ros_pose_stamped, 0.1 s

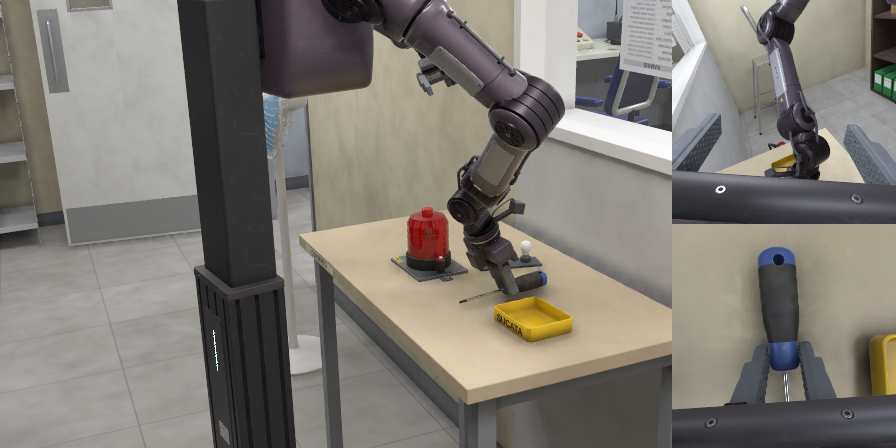R 414 -127 806, 41 -5 -91, -11 -99 0, 26. L 420 39 1208, -40 -90 -18, -84 44 -32, 110. Base. Camera -651 -1378 1476, 45 84 -31, 87 -49 -5
right_pose: {position: {x: 0.4141, y: -0.1274, z: 0.8055}, orientation: {x: 0.975, y: -0.053, z: 0.213, w: 0.013}}
right_gripper: {position: 0.0265}
left_pose: {position: {x: 0.4197, y: 0.0385, z: 1.2079}, orientation: {x: 0.304, y: -0.705, z: 0.432, w: 0.473}}
left_gripper: {position: 0.1100}
base: {forward: 0.0000, left: 0.0000, turn_left: 0.000}

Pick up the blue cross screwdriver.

right_pose: {position: {x: 0.4138, y: -0.1270, z: 0.8299}, orientation: {x: 0.976, y: -0.038, z: 0.213, w: 0.003}}
right_gripper: {position: 0.0000}
left_pose: {position: {x: 0.4176, y: 0.0388, z: 1.2008}, orientation: {x: 0.379, y: -0.687, z: 0.386, w: 0.485}}
left_gripper: {position: 0.0700}
